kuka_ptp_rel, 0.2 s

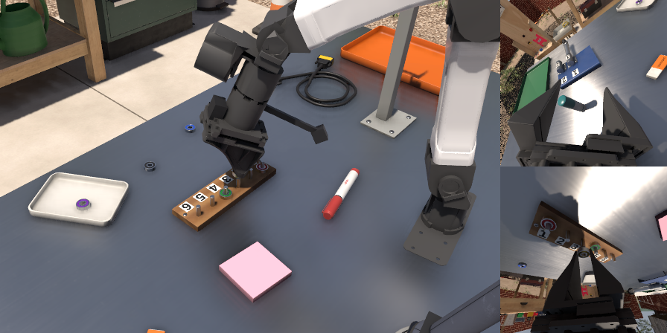R joints 22 7 112 40 84 -18, 375 -165 54, 28 23 -93, -66 75 -2, 21. L joints -51 -75 169 34 42 104, 270 313 125, 91 -6 -42, -34 -68 -64, 75. Camera 21 402 600, 40 -67 -63, -84 -54 4

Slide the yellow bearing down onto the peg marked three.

R: PTP_REL {A1 -0.02, A2 -0.02, A3 0.04, A4 -0.42, A5 -0.24, A6 -0.07}
R: GRIP(10.9)
